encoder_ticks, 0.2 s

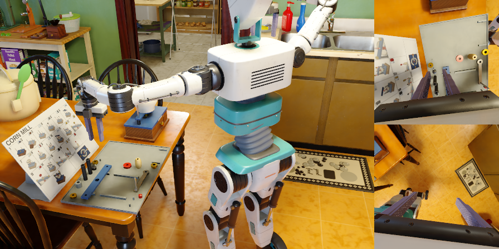R joints -9 128 32 100 -49 100 -152, 364 -355 1215, 0 0 -100, 0 -100 0, 128. L joints 85 91 -92 88 91 -83 -49, 358 589 917, 0 -1 -100, -71 -71 0, 39. Torso joints 391. Base. Camera -1022 916 1732, 76 -43 -49, -51 -86 -3
1944,3502,2417,3187,1490,3186,319,128,3012,3087,1001,3046,3080,1106,1492,39,391,0,0,2048

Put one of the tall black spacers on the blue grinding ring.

1944,3502,2417,3187,1490,3186,319,128,2982,3111,986,2988,3095,1151,1410,39,391,0,0,2048
